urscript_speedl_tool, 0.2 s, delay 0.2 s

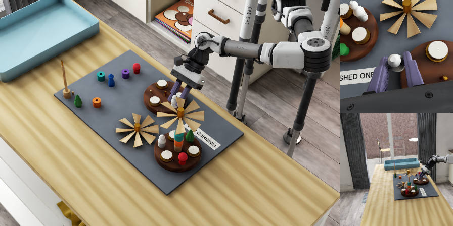R 62 1313 1259, -44 74 -50, -75 0 66, 25. Base. Camera 1400, 2 74 67, 100 -3 0

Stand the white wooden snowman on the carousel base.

speedl(in_tool([-0.010, 0.208, -0.009, -0.05, 0.00, 0.07]), a=5)
rq_move(211)
set_base([0.000, 0.000, 0.00])
